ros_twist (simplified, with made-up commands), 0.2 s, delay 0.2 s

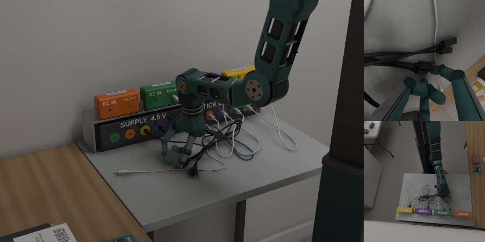R 408 24 830, 3 52 -86, 5 85 52, 33, tips 0 30 107, 19 11 152, -20 11 152. Base. Camera -411 1004 1563, 57 -70 -43, -77 -63 0

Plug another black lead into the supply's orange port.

twist: {linear: {x: -0.023, y: -0.010, z: -0.002}, angular: {x: 0.00, y: 0.00, z: 0.00}}
gripper: {position: 0.030}
thumb: {thumb_x: 0.000, thumb_y: 0.000, thumb_z: 0.000}
index: {index_x: 0.000, index_y: 0.000, index_z: 0.000}
middle: {middle_x: 0.007, middle_y: -0.003, middle_z: 0.001}
cmd_vel: {linear: {x: 0.000, y: 0.000}, angular: {z: 0.00}}
